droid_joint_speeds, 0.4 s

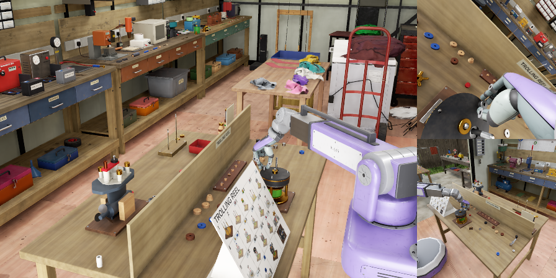R joints 51 86 123 21 -66 -54, 507 -467 144, -16 -4 -99, 99 -5 -16, 13, tips 16 33 123, 23 62 123, 6 61 123, -9 32 78, -18 32 70. Torso joints 701. Base. Camera 124 1181 907, 33 -87 -36, -94 -35 0

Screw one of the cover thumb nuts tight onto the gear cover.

[-0.21, -0.02, -0.098, -0.89, 0.56, 1.76, 1.00, 0.004, 0.028, -0.015, -0.002, -0.011, -0.004, -0.001, -0.012, -0.007, 0.000, -0.002, -0.009, 0.002, -0.003, -0.012, 0.000, 0.000, 0.000, 0.000]
